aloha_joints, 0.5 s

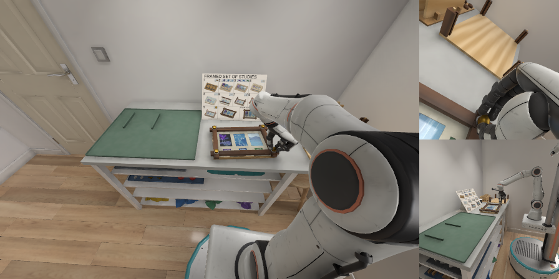R joints -5 3 114 -64 80 83, 541 -94 75, 1 0 -100, 12 -99 1, 12, tips 21 48 176, 34 81 178, 9 82 178, -14 61 80, -31 59 72. Torso joints 340. Base. Camera 21 168 608, 70 10 -71, 15 -99 0
[-0.082, 0.046, 1.982, -1.110, 1.392, 1.442, 0.09, 0.021, 0.048, 0.176, 0.034, 0.081, 0.178, 0.009, 0.082, 0.178, -0.014, 0.061, 0.080, -0.031, 0.059, 0.072, 0.340, 0.000, 0.000, 0.000]

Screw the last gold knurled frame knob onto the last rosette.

[-0.008, 0.406, 1.516, -1.147, 2.180, 1.777, 0.00, 0.024, 0.058, 0.173, 0.033, 0.076, 0.177, 0.009, 0.075, 0.175, -0.014, 0.062, 0.079, -0.030, 0.059, 0.073, 0.340, 0.000, 0.000, 0.000]
